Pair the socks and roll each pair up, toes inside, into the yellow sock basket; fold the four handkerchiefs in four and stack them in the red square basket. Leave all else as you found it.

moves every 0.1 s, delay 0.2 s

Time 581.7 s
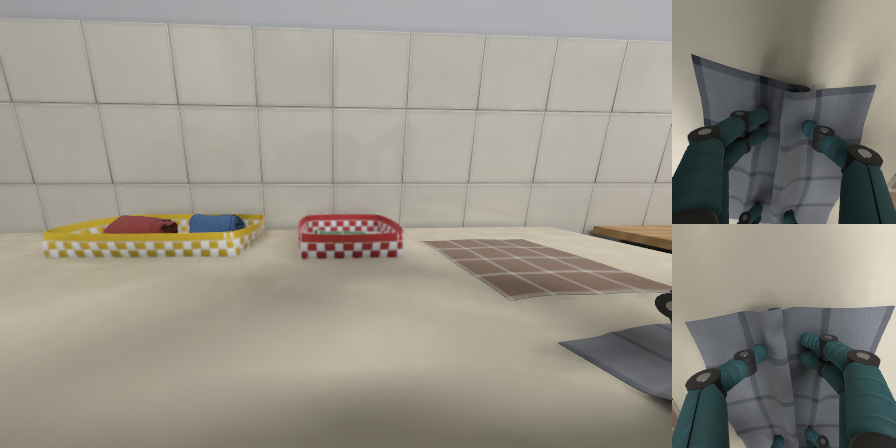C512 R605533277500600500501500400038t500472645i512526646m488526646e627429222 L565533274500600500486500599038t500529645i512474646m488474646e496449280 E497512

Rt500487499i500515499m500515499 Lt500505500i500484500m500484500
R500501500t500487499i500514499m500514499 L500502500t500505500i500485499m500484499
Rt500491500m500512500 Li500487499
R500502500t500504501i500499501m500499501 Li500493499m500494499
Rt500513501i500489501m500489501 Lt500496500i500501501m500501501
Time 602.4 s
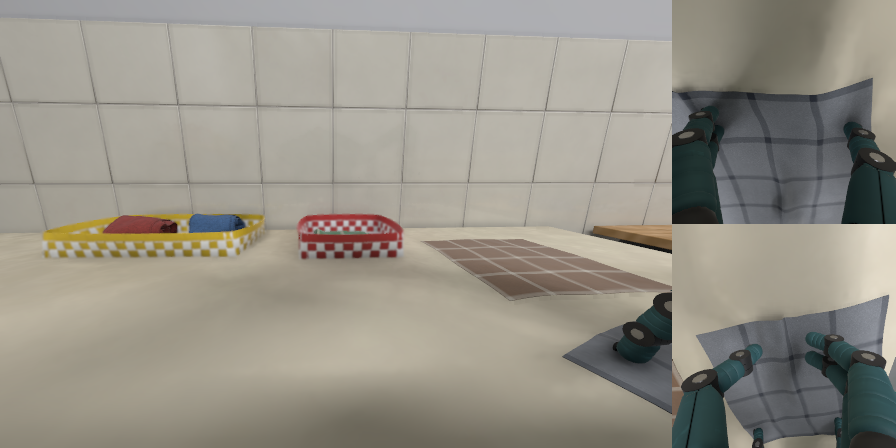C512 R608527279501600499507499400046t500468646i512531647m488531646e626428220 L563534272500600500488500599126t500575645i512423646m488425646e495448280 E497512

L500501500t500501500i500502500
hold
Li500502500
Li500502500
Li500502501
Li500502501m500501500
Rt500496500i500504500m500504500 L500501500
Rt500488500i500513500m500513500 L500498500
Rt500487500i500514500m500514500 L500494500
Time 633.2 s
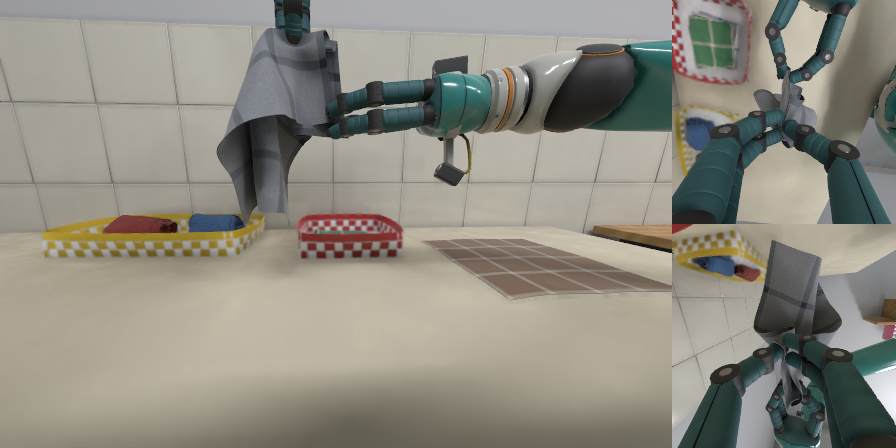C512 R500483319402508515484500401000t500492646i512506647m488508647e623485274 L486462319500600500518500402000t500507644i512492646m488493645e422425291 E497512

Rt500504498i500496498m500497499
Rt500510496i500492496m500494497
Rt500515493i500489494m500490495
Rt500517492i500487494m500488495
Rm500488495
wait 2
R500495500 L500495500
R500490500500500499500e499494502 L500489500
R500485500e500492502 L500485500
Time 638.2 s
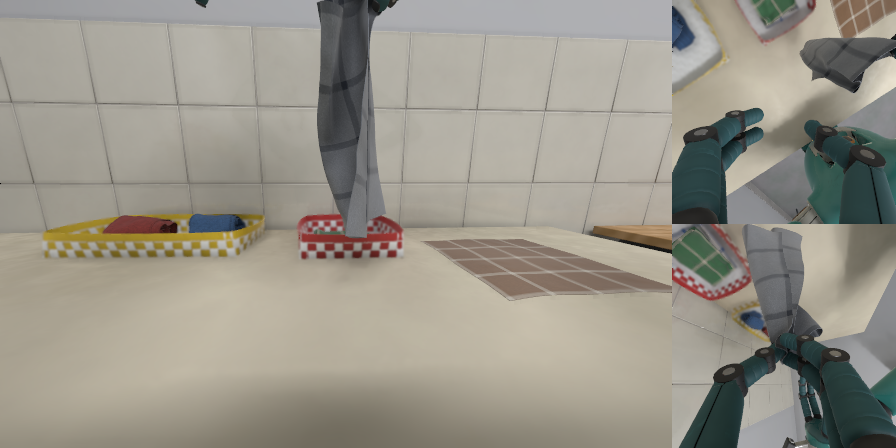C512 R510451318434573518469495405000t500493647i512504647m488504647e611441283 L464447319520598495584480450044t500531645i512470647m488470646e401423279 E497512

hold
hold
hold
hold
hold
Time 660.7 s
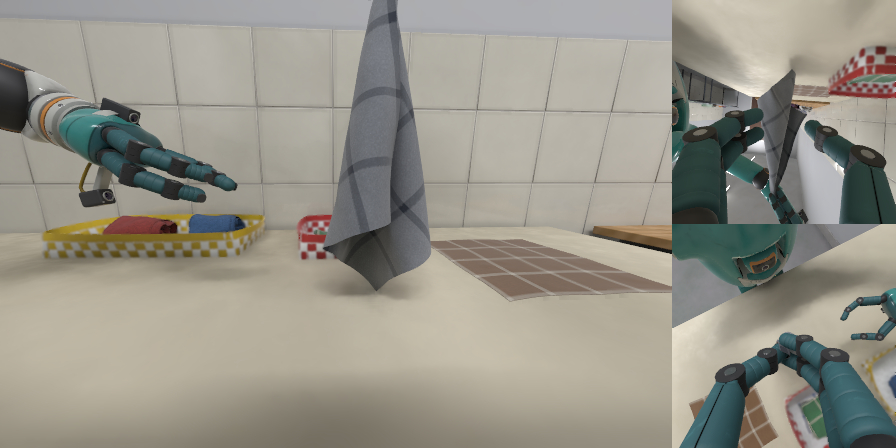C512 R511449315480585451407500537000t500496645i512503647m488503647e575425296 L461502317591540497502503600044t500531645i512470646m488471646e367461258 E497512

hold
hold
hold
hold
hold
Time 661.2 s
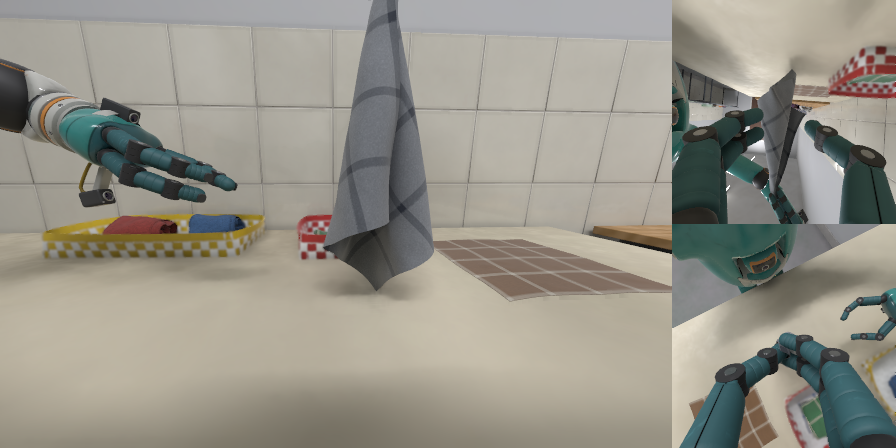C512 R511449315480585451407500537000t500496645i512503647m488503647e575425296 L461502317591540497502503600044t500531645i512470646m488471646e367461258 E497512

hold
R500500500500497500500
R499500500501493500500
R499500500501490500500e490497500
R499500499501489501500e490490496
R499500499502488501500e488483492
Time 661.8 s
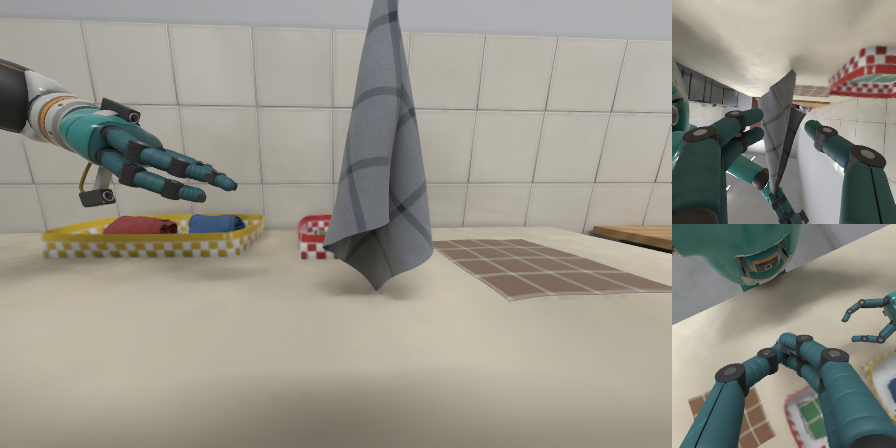C512 R511449315483585451406500533000t500496645i512503647m488503647e573426297 L461502317591540497502503600044t500531645i512470646m488471646e367461258 E497512

R499500499502486500500e485480490
R499499499502485500500e483479489
R498499499502485501500e482479487
R498500500503484501500e481481487
R499500499503483500500e480483487
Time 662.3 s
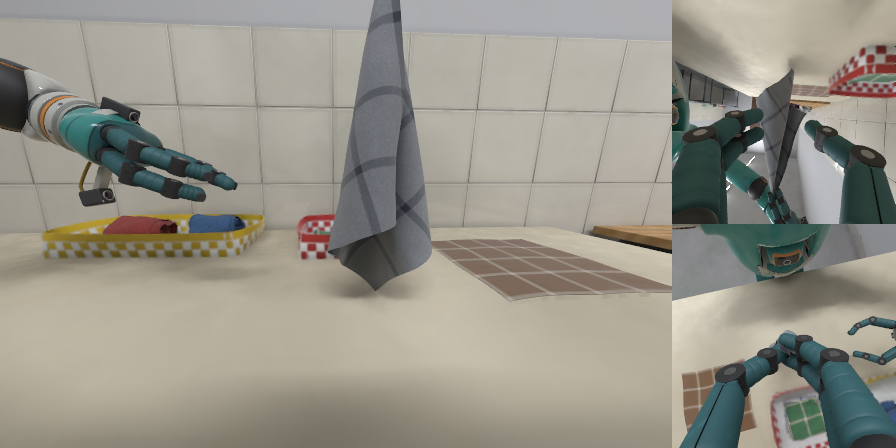C512 R511449314494587451400498509000t500496645i512503647m488504647e566417293 L461501317591540497502503600044t500531645i512470646m488471646e367461258 E497512

R499499499503483500500e480484487
R499500499503483501500e481486489
R499500499502482501500e484489490
R499500499502482500500e486493492
R498500499503483500500
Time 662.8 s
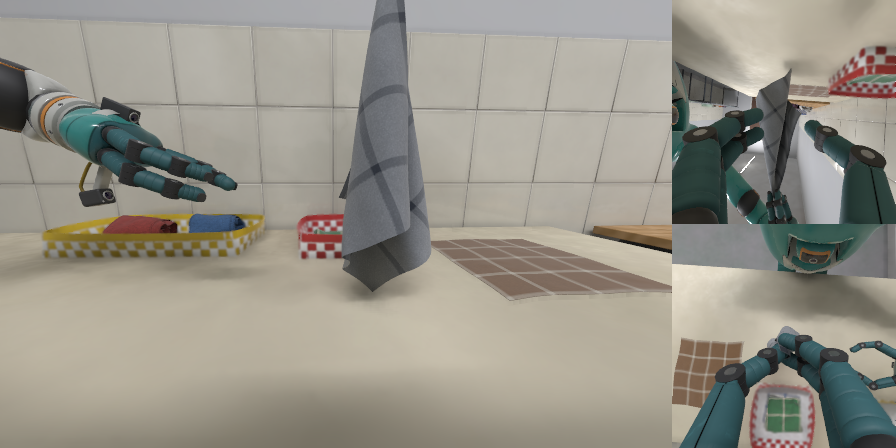C512 R511449314507589455402497479000t500497645i512502647m488504647e556408286 L461501317591540497502503600044t500531645i512470646m488471646e367461258 E497512

R498500499503483501500e494497496
R499500499502484501500
R499500499502484500500
R499500499502485500500
R499500499502486501500t500512494
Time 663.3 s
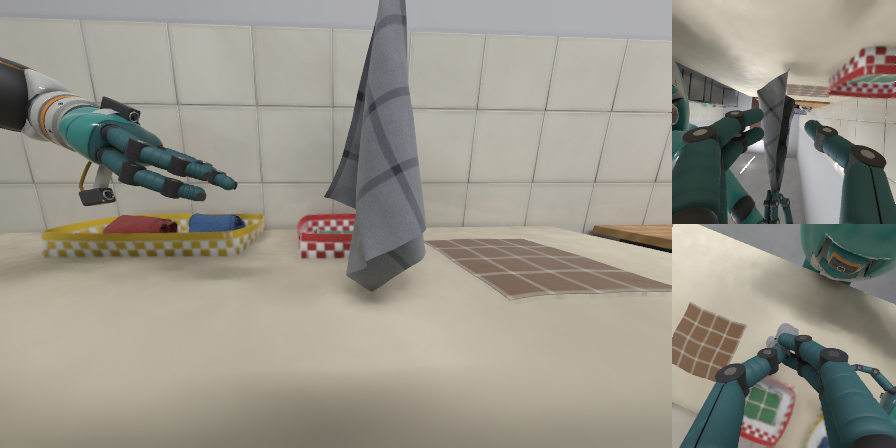C512 R510449314519591464414498449000t500497645i512502647m488504647e551406283 L461501317591540497502503600044t500531645i512470646m488471646e367461258 E497512

R499500499502487501500
R499500499502488501500
R499500499501490500500e503502503
R500500500501492500500
R500500500500495500500
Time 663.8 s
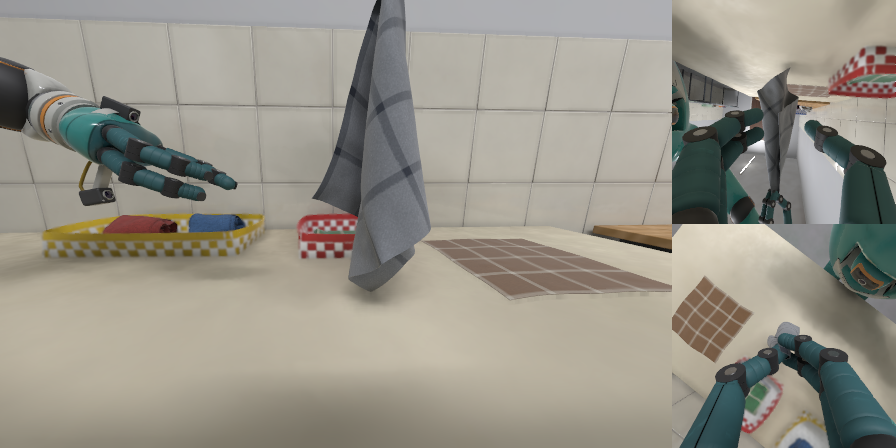C512 R510449313526593473430499429000t500497645i512502647m488504647e551405282 L461501317591540497502503600044t500531645i512470646m488471646e367461258 E497512

hold
hold
hold
hold
hold
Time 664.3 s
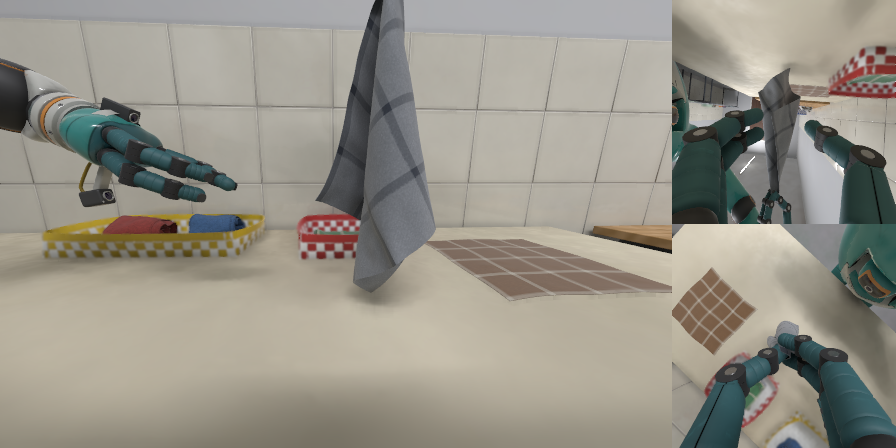C512 R510449313528593476435500424000t500497645i512502647m488504647e552406283 L461502317591540497502503600044t500531645i512470646m488471646e367461258 E497512

hold
hold
hold
hold
hold
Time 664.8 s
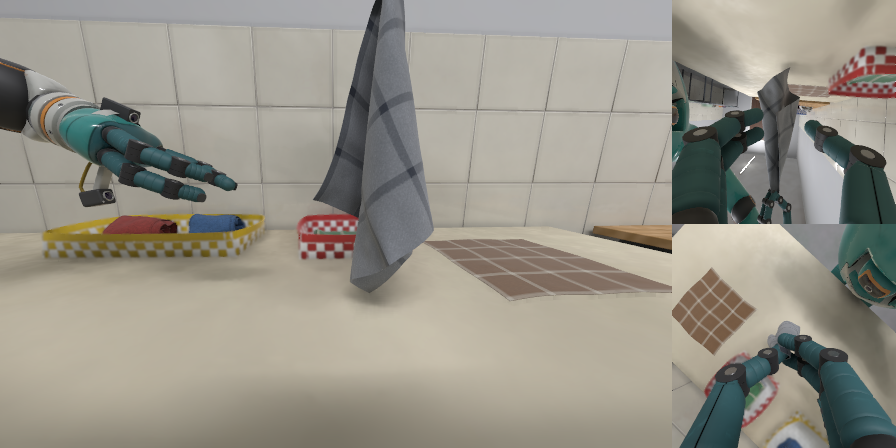C512 R510449313528593476435500424000t500497645i512502647m488504647e552406283 L461501317591540497502503600044t500531645i512470646m488471646e367461258 E497512

hold
hold
hold
hold
hold
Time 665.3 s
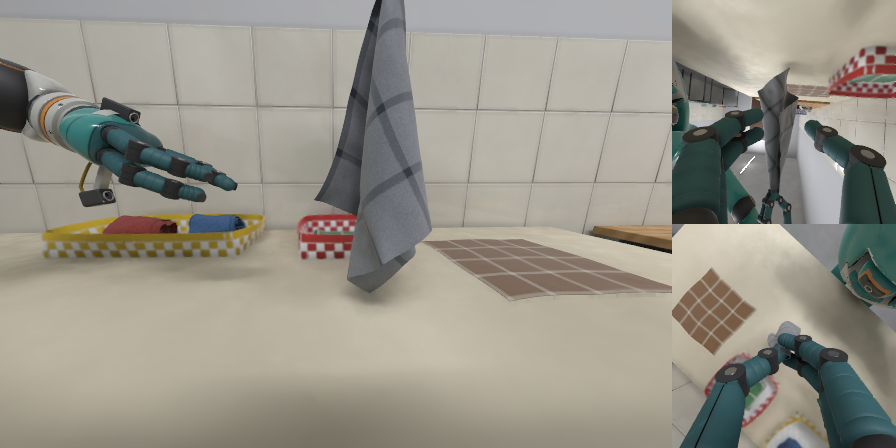C512 R510449313528593476435500424000t500497645i512502647m488504647e552406283 L461501317591540497502503600044t500531645i512470646m488471646e367461258 E497512

hold
hold
hold
hold
hold
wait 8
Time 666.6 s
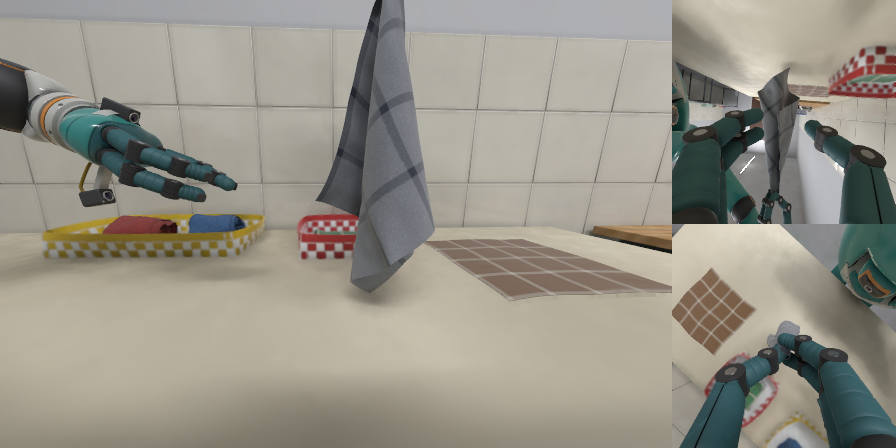C512 R510449313528593476435500424000t500497645i512502647m488504647e552406283 L461501317591540497502503600044t500531645i512470646m488471646e367461258 E497512

hold
hold
hold
hold
hold
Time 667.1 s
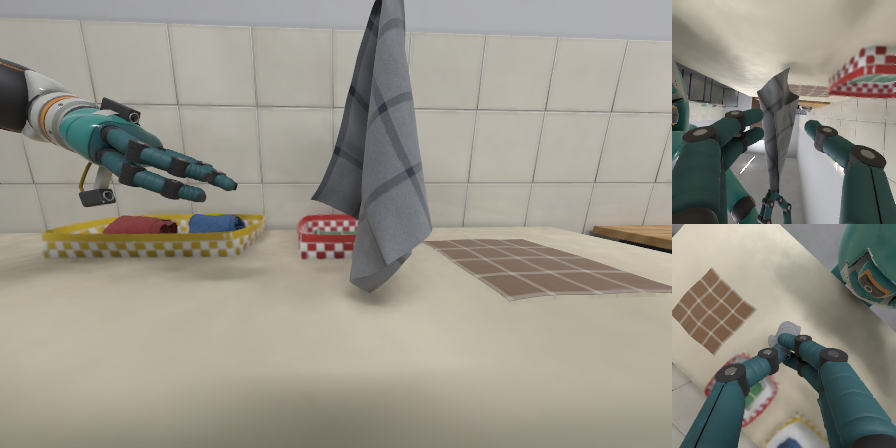C512 R510449313528593476435500424000t500497645i512502647m488504647e552406283 L461501317591540497502503600044t500531645i512470646m488471646e367461258 E497512

L510499498500498499500t500499500
L520498497501496498500
L524498496501496497500
L523498497501495497500
L523497497501495497500t500496500i500503500m500503500
L523497496501495497500t500499500i500500501m500499500
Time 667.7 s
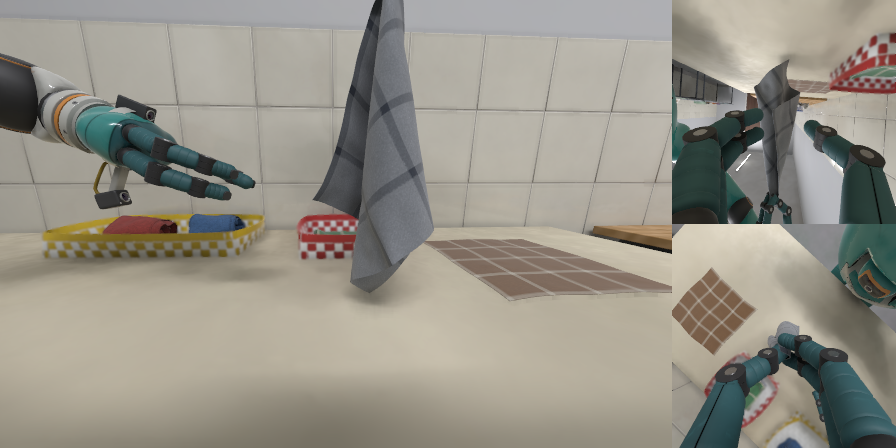C512 R510449313528593476435500424000t500497645i512502647m488504647e552406283 L469501315593538502497502600043t500530645i512470646m488471646e367462259 E497512

L524498496501495498500i500501500m500501500
L523498496501495498500i500501500
L522498497501495497500
L520500498501496497500i500501500m500499500
L517501499t500496500i500502500m500502500
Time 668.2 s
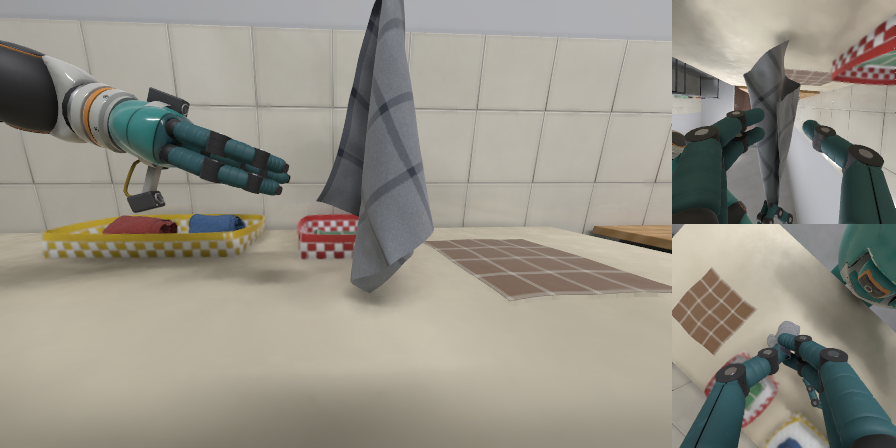C512 R510449313528593476435500424000t500497645i512502647m488504647e552406283 L481499314594533511488501599041t500529645i512472647m488471646e369463263 E497512

L514501500t500499500i500501500
L511502500500499500500t500496499i500503499m500503499
L510503501t500501500i500501500m500499500
L509503501m500501500
L509503501m500500501
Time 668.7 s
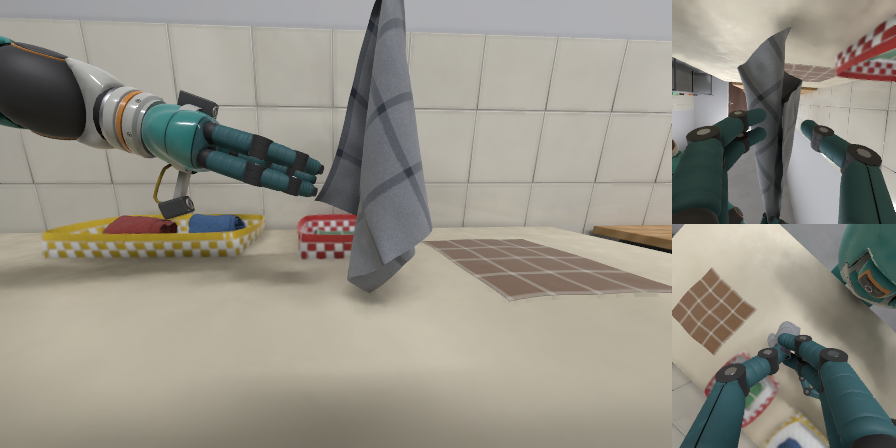C512 R510449313528593476435500424000t500497645i512502647m488504647e552406283 L489500314594531515484500599036t500526645i512474646m488474646e372465268 E497512

L509503501
L509503502m500499500
L509503502t500496499i500503499m500502499
L509503501t500499500i500501500m500502500
L509503501t500497500i500503500m500503500
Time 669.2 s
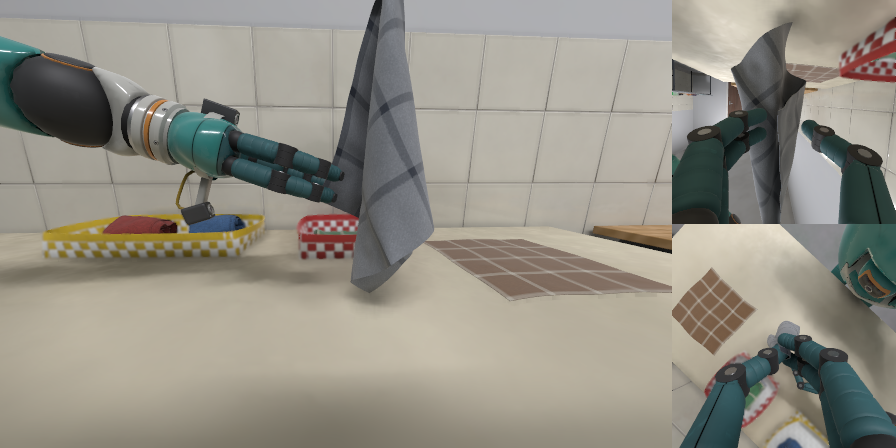C512 R510449313528593476435500424000t500497645i512502647m488504647e552406283 L494501315594531515484500599037t500528645i512474646m488473647e375465272 E497512

L509503502t500493498i500506499m500506499
Lt500500501i500499500m500500501
Lt500502501m500499501
Li500497501m500497501
Lt500495500i500504501m500505500
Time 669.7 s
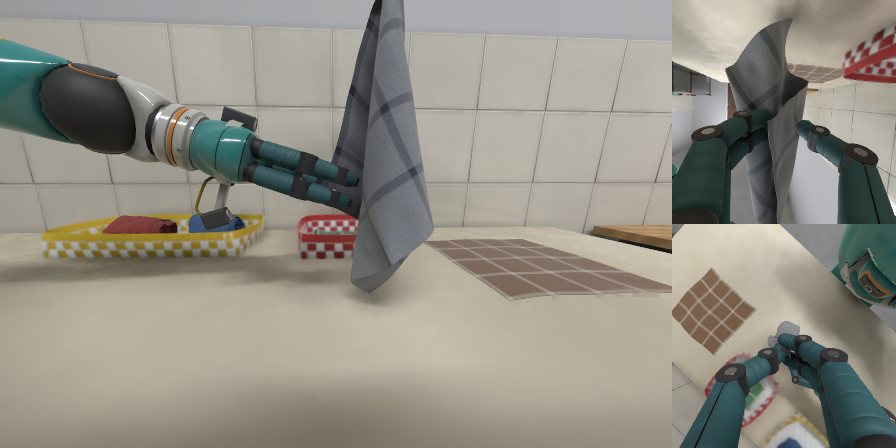C512 R510449313528593476435500424000t500497645i512502647m488504647e552406283 L498503315594531515484500599029t500523645i512477646m488477646e378466276 E497512

Lt500495500i500504501
Lt500495500i500505500m500506500
Lt500495500i500506500m500506500
Lt500495500i500506500m500506500
Lt500495500i500506500m500506500
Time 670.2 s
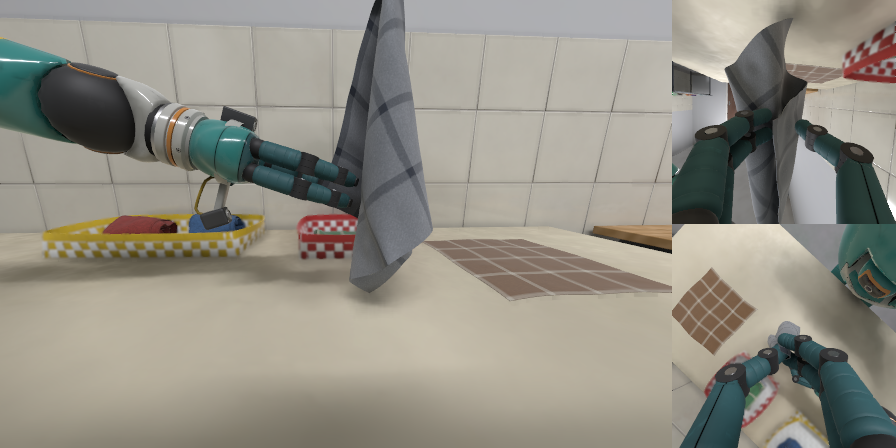C512 R510449313528593476435500424000t500497645i512502647m488504647e552406283 L498503315594531515484500599023t500520646i512480647m488481647e378466276 E497512

Lt500495500i500506500m500506500
Lt500495500i500506500m500506500
Lt500495500i500506500m500506500
Lt500495500i500506500m500506500
Lt500495500i500506500m500506500
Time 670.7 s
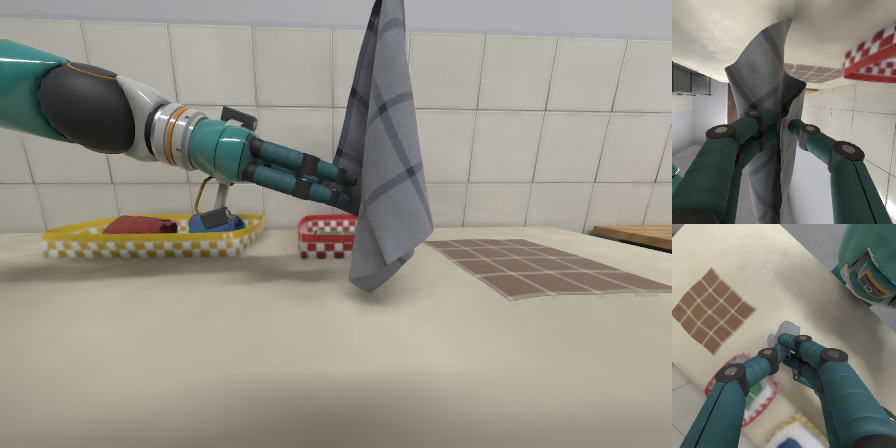C512 R510449313528593476435500424000t500497645i512502647m488504647e552406283 L498503315594531515484500599007t500512646i512488647m488490647e378466276 E497512

Lt500495500i500506500
Lt500495500i500506499m500506499
Lt500494500i500506499
Lt500497499i500503499m500503499
Lt500492496i500508497m500507497
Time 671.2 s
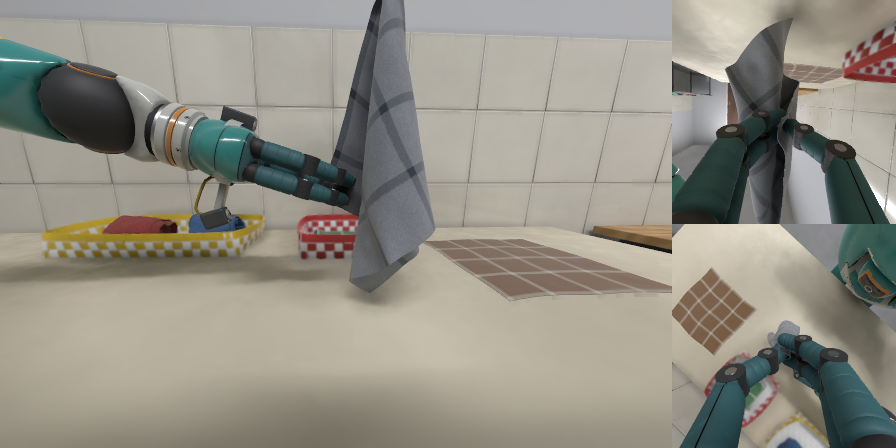C512 R510449313528593476435500424000t500497645i512502647m488504647e552406283 L498503315594531515484500599000t500507646i512494648m488495648e378466276 E497512

Lt500487494i500512495m500512495
Lt500484492i500515494m500514494
hold
Li500514493
hold
R501501500501499501500 L499499499500500501500
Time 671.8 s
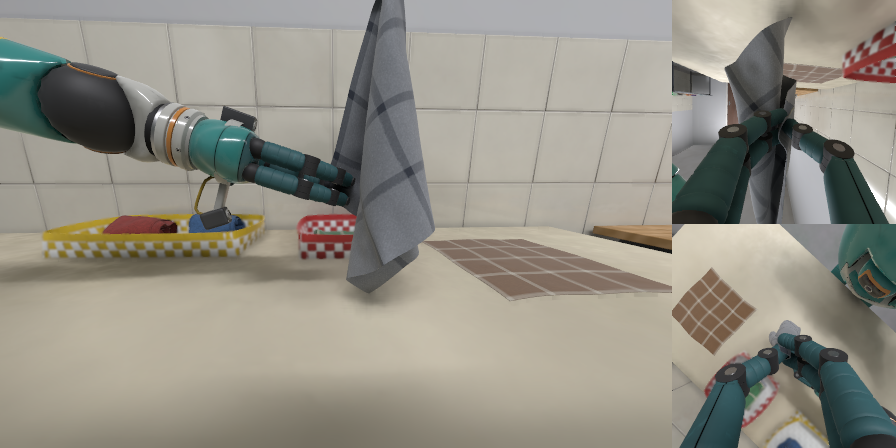C512 R510449313528593476435500424000t500497645i512502647m488504647e552406283 L498503315594531515484500599000t500506646i512495648m488497647e378466276 E497512

R504502498501497502500 L496495498500501505500
R507502496502496504500e518500500 L493491497499502508500
R508502494502495505500e522501501 L491489497499502509500
R507503494502495505500e522502501 L491490497499501510500
R507502495502495504500e520502501 L490490497499501510500
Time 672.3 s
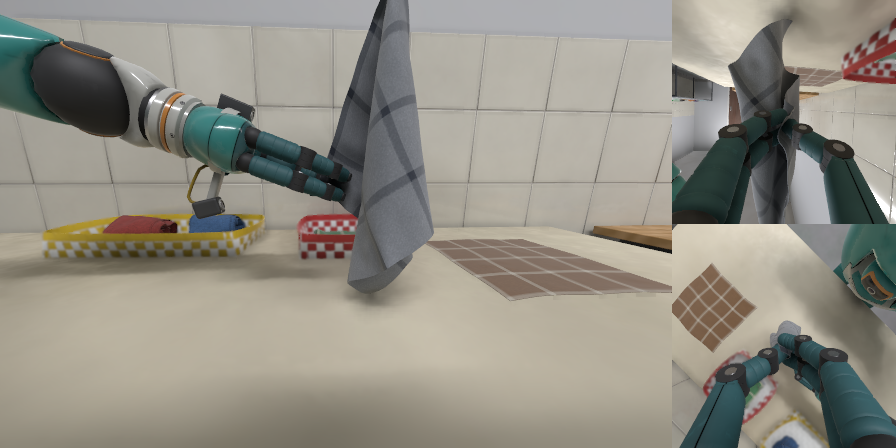C512 R511450312526594478438499422000t500497645i512502647m488504647e556405283 L496501314592537514486500599000t500506646i512496648m488498647e379458276 E497512

R507503496502495504500e520503501 L490490496499501510500
R507503495502495505500e520504501 L491490496499501510500i500513494
R507503495502495505500e520505501 L491490497499501510500e506472492
R508503495501495504500e519505501 L491490497499502510500e506475493
R508502495502494504500e519505501 L491489497499502509500
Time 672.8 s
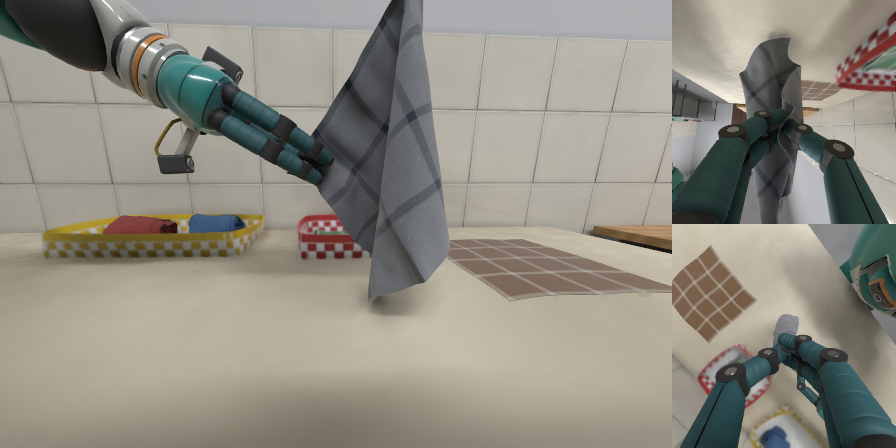C512 R515452310520597484446498416000t500497645i512502647m488504647e567407283 L491496312585552511488499599000t500506646i512496648m488498647e380442272 E497512

R507503495502494505500e519507501 L491490497499502509500
R507503495502495505500e518507500 L491490497499501510500
R508503496501495504500 L492489496499501510500
R507502495502495504500 L493489496499501509500
R507503495502495504500 L493490496498502509500
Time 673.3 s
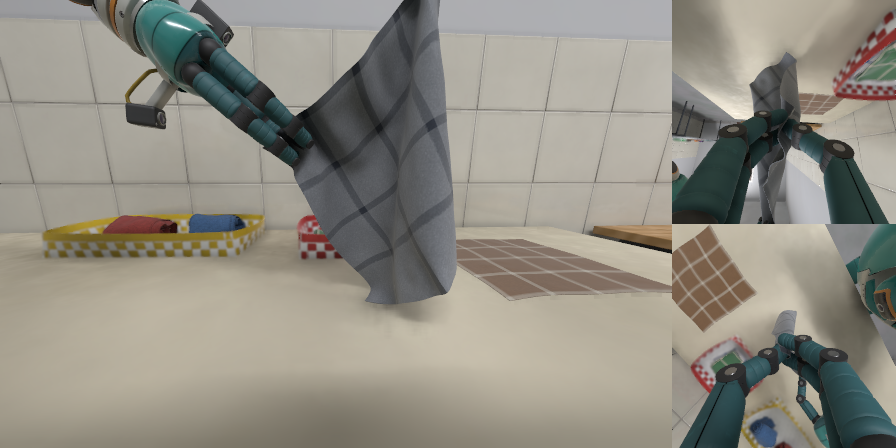C512 R519453307513599490455497411000t500497645i512502647m488504647e578410284 L486491311574566508491499600000t500506646i512496648m488498647e382431268 E497512

R507504495502495504500e517508500 L494490496498502510500e504494500
R506505496501495505500e516511502 L495489496499502510500e503497501
R505505496501495504500e515510501 L496490496500502510500e503497502
R505505496501495504500 L497489495500502509500e505497503
R505505496501495504500 L497489496500502509500e506496504
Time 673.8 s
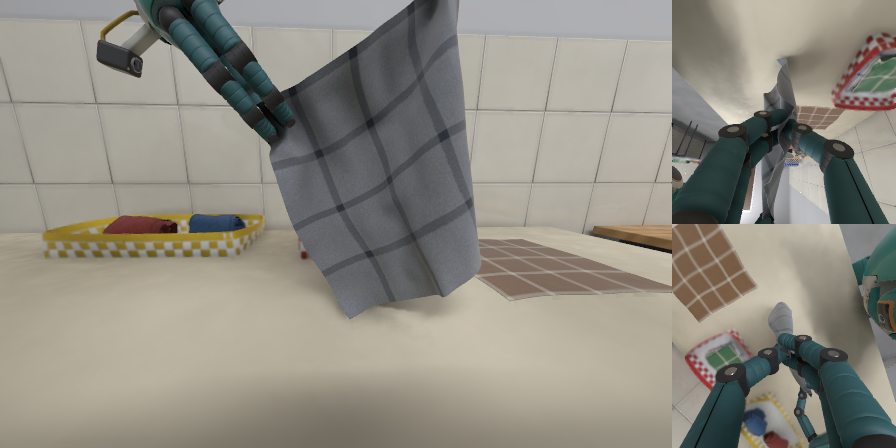C512 R522455305506600494464497407000t500497645i512502647m488504647e586414283 L482485308562578504493500600000t500506646i512496648m488497647e384426266 E497512

R505506496501495504500 L498489496500502509500e507497506
R505506496501495504500 L499489495500502510500e508497507
R505506496501495504500 L498489495500501510500e508497507
R505506496501495504500 L498489496500501509500e509497507
R504506496502495504500 L498489495500502509500e510494506
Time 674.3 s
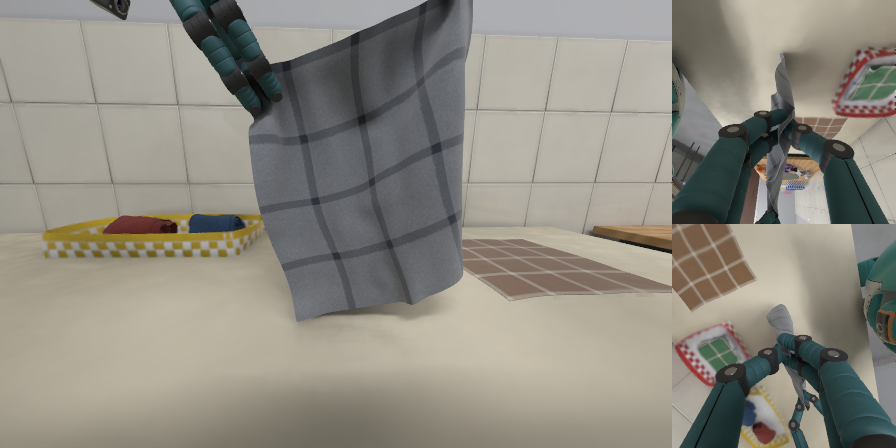C512 R525458303500600497473497404000t500497645i512502647m488504647e594417281 L480480306547588502497499600000t500506646i512496648m488497648e388424269 E497512

R505506497501495504500 L498490495499502510500e512494507
R505505497501495504500 L498489495500502510500e512495507
R505506496501495503500 L498489496500502509500e512495507
R504506496502495504500 L498489496500502509500e512495507
R504506496502495504500 L498489495499502509500e513496508
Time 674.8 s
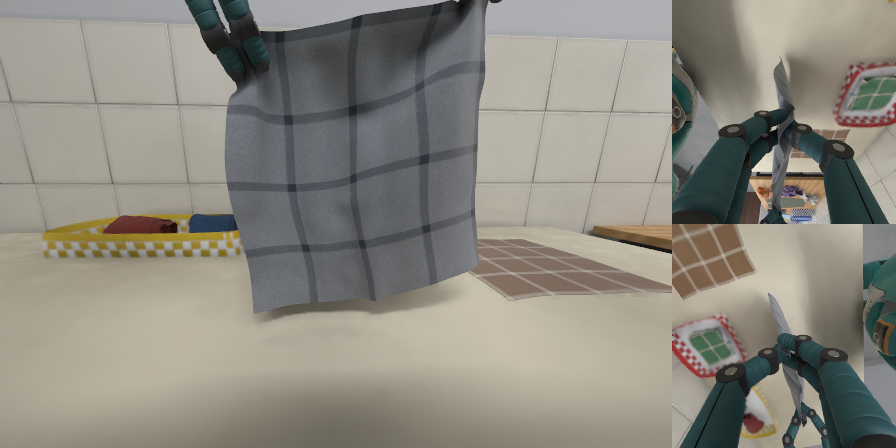C512 R527461301493600499482497402000t500497645i512502647m488504647e600420279 L479474303531595501500499600000t500506646i512496648m488497648e393422272 E497512

R505506496501495504500 L499490495499502510500e514495507
R505505497501496503500 L499491496500501509500e512495506
L499495497
R500501499500499501500
L499500500
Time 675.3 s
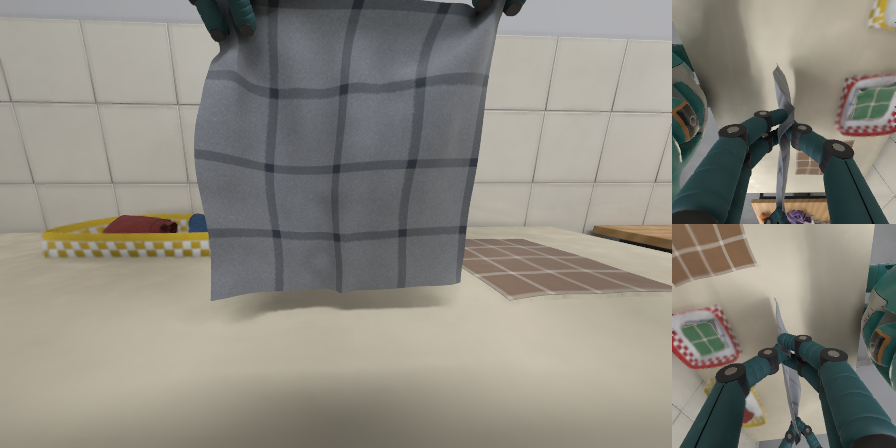C512 R529464299486599501490499400000t500497645i512502647m488504647e606423276 L477468301515599500503500600000t500506646i512496648m488497648e399419276 E497512

R500500500
hold
hold
hold
hold
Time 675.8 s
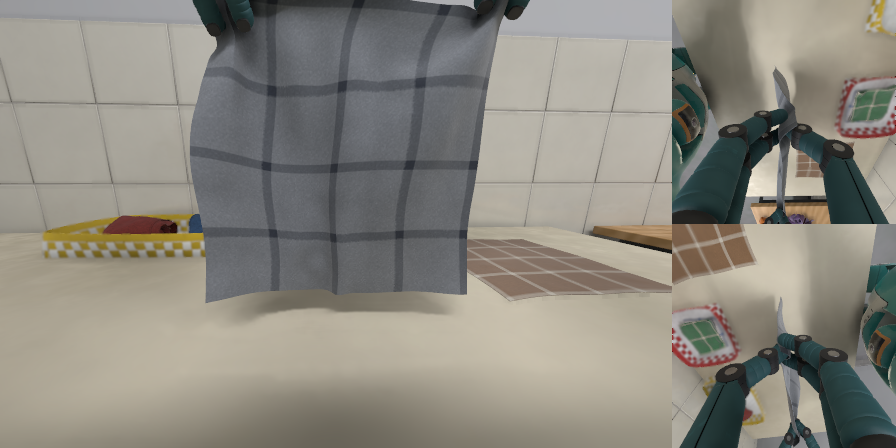C512 R529465299485599500491499400000t500497645i512502647m488504647e607424276 L477468301514599500503500600000t500506646i512496648m488497648e400419276 E497512

hold
hold
hold
hold
hold
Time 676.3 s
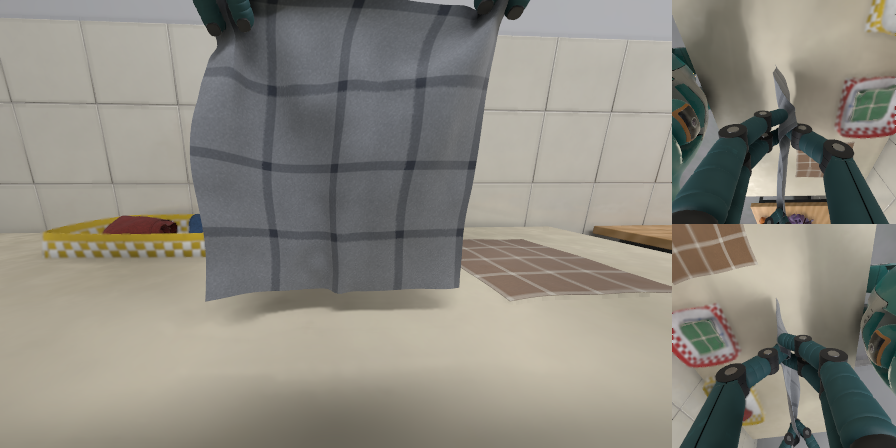C512 R529465299485599500491499400000t500497645i512502647m488504647e607424276 L477468301514599500503500600000t500506646i512496648m488497648e400419276 E497512

hold
hold
hold
hold
hold
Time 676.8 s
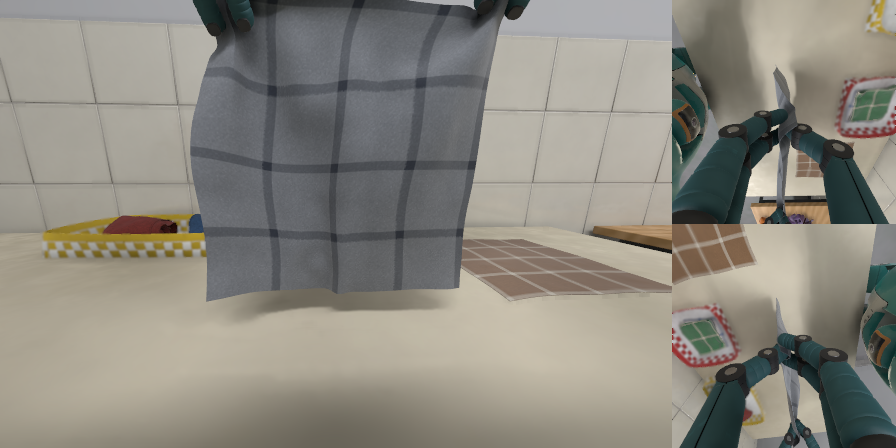C512 R529465299485599500491499400000t500497645i512502647m488504647e607424276 L477468301514599500503500600000t500506646i512496648m488497648e400419276 E497512

hold
hold
hold
R500504499 L500504499
R500508497 L500508497
R500509497 L499510497
